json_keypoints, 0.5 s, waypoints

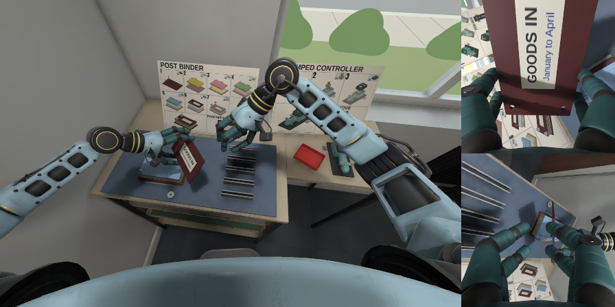R 417 -7 253, -18 54 -82, -27 78 57, 19, tips 19 -18 131, 19 18 131, -19 18 131, -19 -18 131. L 475 152 160, 31 -69 -65, -36 55 -76, 99, tips 19 58 131, 19 -58 132, -19 -58 131, -19 58 132. Base. Camera 124 -2 651, 54 -3 -84, -5 -100 0
{"right": {"points": [438.4, -71.7, 352.0, 422.5, -22.2, 242.1, 411.7, 8.4, 264.5], "thumb": [18.6, -18.0, 131.1], "index": [18.6, 17.7, 131.3], "middle": [-18.6, 17.8, 130.7], "ring": [-18.6, -18.3, 130.8]}, "left": {"points": [437.3, 235.2, 238.0, 453.6, 184.5, 115.0, 496.0, 119.2, 205.4], "thumb": [18.7, 58.0, 131.3], "index": [18.6, -57.5, 132.3], "middle": [-18.6, -57.6, 131.5], "ring": [-18.6, 57.9, 131.9]}, "base": [0.0, 0.0, 0.000]}

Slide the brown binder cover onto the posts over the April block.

{"right": {"points": [412.7, -210.8, 373.5, 395.6, -161.8, 263.5, 384.9, -131.2, 285.9], "thumb": [18.6, -17.9, 131.1], "index": [18.6, 17.6, 131.4], "middle": [-18.6, 17.9, 130.6], "ring": [-18.6, -18.4, 130.8]}, "left": {"points": [446.9, 260.1, 242.3, 436.5, 245.8, 112.6, 518.6, 195.9, 153.6], "thumb": [18.7, 38.7, 134.1], "index": [18.6, -28.6, 134.6], "middle": [-18.6, -25.8, 133.4], "ring": [-18.6, 28.7, 134.4]}, "base": [0.0, -0.1, 0.000]}
